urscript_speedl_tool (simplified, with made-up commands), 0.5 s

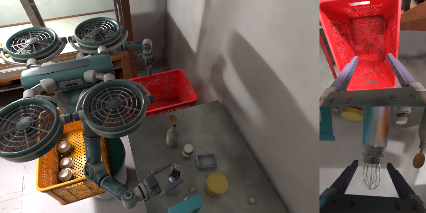R 75 941 338, 85 9 51, -52 1 86, 78. L -74 1032 1092, 0 100 0, -29 0 96, 80. Camera 1192, 0 80 61, 100 -1 0

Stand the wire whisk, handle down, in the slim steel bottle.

right: speedl(in_tool([-0.027, 0.019, -0.124, 0.00, 0.00, 0.00]), a=5)
right: rq_move(6)
left: speedl(in_tool([0.000, 0.000, 0.000, 0.00, 0.00, 0.00]), a=5)
left: rq_move(0)
